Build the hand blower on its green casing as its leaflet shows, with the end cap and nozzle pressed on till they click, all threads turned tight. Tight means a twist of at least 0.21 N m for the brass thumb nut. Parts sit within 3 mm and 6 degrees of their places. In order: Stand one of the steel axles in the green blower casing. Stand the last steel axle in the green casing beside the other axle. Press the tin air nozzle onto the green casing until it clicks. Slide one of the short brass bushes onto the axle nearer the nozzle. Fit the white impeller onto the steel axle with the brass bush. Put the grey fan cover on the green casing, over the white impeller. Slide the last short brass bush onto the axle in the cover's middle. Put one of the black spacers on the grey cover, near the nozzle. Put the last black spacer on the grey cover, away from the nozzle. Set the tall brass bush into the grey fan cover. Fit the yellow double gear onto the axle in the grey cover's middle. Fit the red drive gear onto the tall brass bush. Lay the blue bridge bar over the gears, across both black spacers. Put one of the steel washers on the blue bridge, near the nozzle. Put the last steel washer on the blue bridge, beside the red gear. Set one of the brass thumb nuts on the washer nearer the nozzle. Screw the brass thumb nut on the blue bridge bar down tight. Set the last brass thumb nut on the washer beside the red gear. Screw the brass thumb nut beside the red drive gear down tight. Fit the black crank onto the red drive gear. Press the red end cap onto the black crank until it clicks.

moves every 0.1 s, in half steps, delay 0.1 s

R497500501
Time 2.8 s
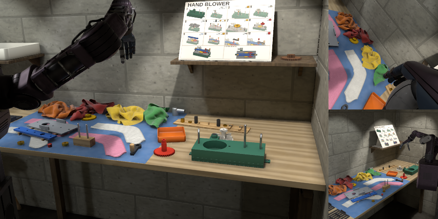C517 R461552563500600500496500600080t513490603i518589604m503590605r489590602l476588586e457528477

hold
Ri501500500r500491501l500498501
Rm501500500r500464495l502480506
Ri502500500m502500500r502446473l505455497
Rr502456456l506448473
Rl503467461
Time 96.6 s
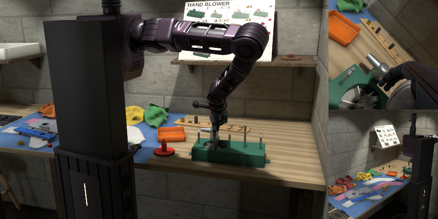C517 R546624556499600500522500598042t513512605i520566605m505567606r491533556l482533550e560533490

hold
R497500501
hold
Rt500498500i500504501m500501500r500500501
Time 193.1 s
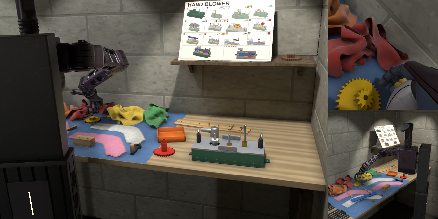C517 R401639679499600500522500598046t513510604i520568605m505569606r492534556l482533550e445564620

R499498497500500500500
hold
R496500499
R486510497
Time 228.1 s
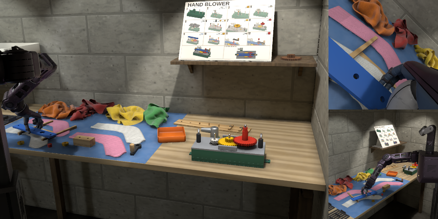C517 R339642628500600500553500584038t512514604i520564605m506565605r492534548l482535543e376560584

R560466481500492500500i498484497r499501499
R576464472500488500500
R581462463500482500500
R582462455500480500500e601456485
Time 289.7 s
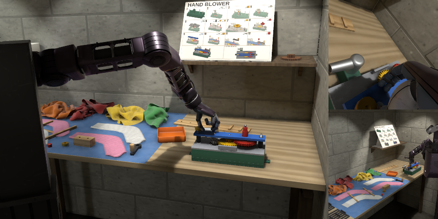C517 R537623558500600500599500513023t509530600i520566605m505566605r492534556l482533550e492538506

R474496518500488500500t505498502
R480498525500488500500t505489505
R487502531500488500500t505482507
R493504531500488500500t506475507
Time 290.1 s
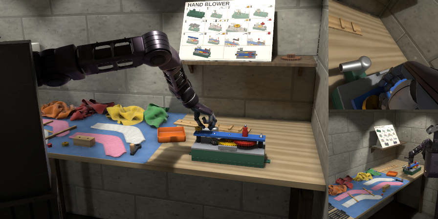C517 R535622561501600500598499521012t511541597i520566605m505566605r492534556l482533550e492537505

R499506525500488500500t507470508
R508506513500490500500t505467506
R516504502500490500500t501473502
R517500495500488500500t496493500
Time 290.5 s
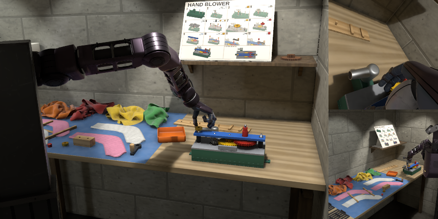C517 R536623566500600500595500530042t518511605i520566605m505566605r492534556l482533550e491539508

R513498488500488500500t494503500
R507498481500490500500t493508500
R502498475500490500500t492509500
R498500471499488497500t490509500
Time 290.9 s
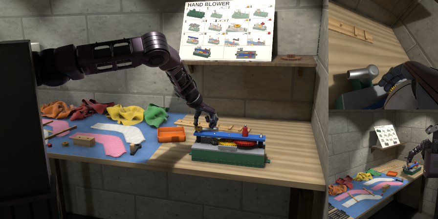C517 R537623565499600501593501537047t524506604i520566605m505566605r492534556l482533550e491538508

R492500474499488497500t486509500
R488500479498488499500t483509500
R487500489500488500500t482512499
R487500502501488498500t484515498
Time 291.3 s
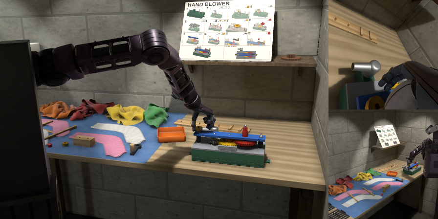C517 R534623562500600500589500545048t517505605i520566605m505566605r492534556l482533550e491536504

R486500516500488500500t490515497
R489498524500488500500t496512498
R494496528500488500500t502510499
R501498528502490501500t506511500
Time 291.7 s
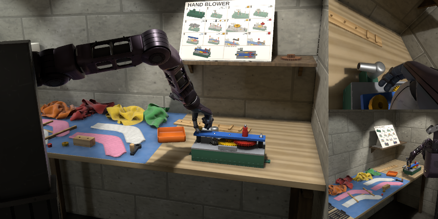C517 R533623563500600499585500553041t497512602i520566605m505566605r492534556l482533550e492536504

R507498528502488501500t510513501
R513498524500488500500t515516501
R513500517502490501500t519518502
R509502512502490501500t522518501
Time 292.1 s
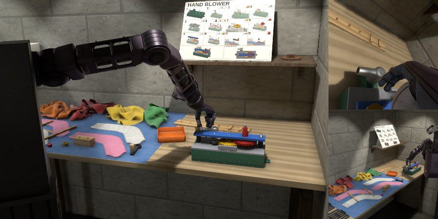C517 R536623566500600499580500560039t495514601i520566605m505566605r492534556l482533550e491536507

R503502499500490500500t519508501
R500498483501490498500t515500501e502500490
R495496477501490498500t510496501e501496485
R488498481500490500500t505491502e500494487
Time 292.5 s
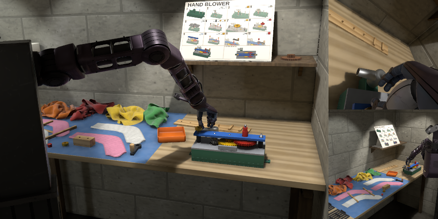C517 R538623566500600500575500566023t519530602i520566605m505566605r492534556l482533550e491536507

R478500486500488500500t500485503
R471502492500488500500t498478504
R467502497500488500500t497471505
R469504493498492499500t495464505
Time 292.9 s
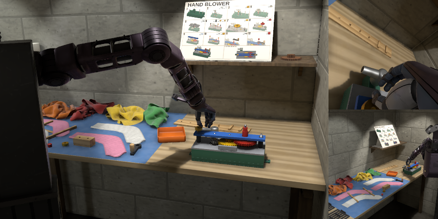C517 R535623565500600501569499572015t523537599i520566605m505566605r492534556l482533550e491534504

R472506477498496499500t493461504
R485504477t491472499
R491502490t493499499
Rt495511500
